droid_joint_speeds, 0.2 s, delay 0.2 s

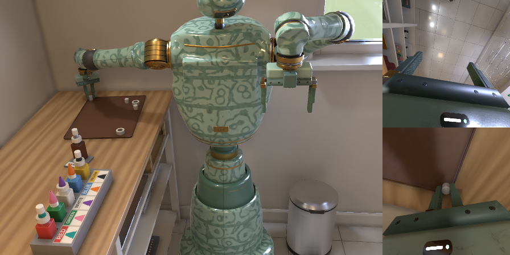R joints 134 103 65 53 -63 -91 20, -262 -688 904, 1 -1 -100, 54 -84 1, 20. L joints 131 29 -108 71 162 -124 83, 534 207 1240, 0 0 -100, 0 100 0, 110. Torso joints 351. Base. Camera 1537 102 1746, -86 -14 -49, -12 99 -6

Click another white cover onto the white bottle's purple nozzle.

[-0.06, -0.27, -0.01, 0.38, 0.04, -0.17, -0.12, 1.00, 0.00, 0.00, 0.00, -0.01, 0.00, 0.00, 0.00, 0.00, 0.000, 0.000, 0.000, 0.00]
